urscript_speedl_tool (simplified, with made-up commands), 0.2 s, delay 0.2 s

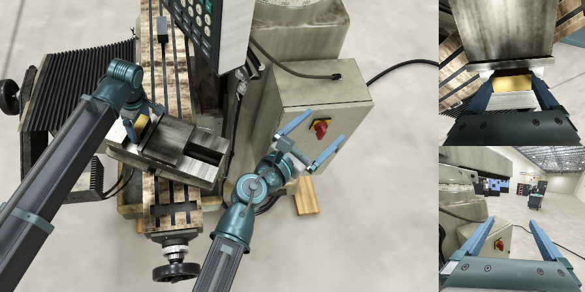R 259 596 392, 73 3 69, 69 -1 -73, 80. L -192 827 516, -1 100 0, -35 0 -94, 70. Camera 898, 4 87 49, 100 -5 0

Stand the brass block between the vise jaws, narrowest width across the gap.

right: speedl(in_tool([0.000, 0.000, 0.000, 0.00, 0.00, 0.00]), a=5)
right: rq_move(0)
left: speedl(in_tool([-0.002, -0.004, -0.002, 0.00, 0.00, 0.00]), a=5)
left: rq_move(64)
